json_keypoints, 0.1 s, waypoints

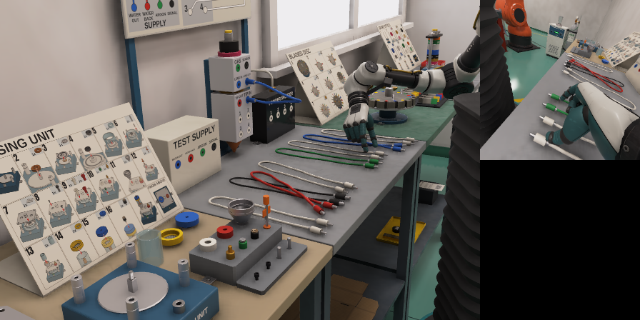R 343 -247 45, -29 30 -91, 49 86 13, 51, tips 15 2 124, 15 92 126, 7 44 74, -10 40 66, -21 39 60. Base. Camera 659 1238 548, 5 -94 -34, -100 -4 -4
{"arm": {"points": [377.7, -282.9, 154.3, 325.7, -277.3, 40.6, 360.4, -216.3, 49.8], "thumb": [15.2, 2.1, 124.2], "index": [14.7, 91.7, 125.5], "middle": [6.6, 44.0, 74.1], "ring": [-9.7, 40.3, 65.8], "little": [-21.4, 39.2, 59.8]}, "base": [0.0, 0.0, 0.000]}

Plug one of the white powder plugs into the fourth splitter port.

{"arm": {"points": [372.4, -279.5, 147.7, 325.6, -265.3, 32.5, 359.8, -205.3, 47.7], "thumb": [15.3, 2.1, 124.1], "ring": [-9.8, 41.1, 65.1], "little": [-21.3, 39.3, 59.1]}, "base": [-0.5, -0.6, -0.001]}
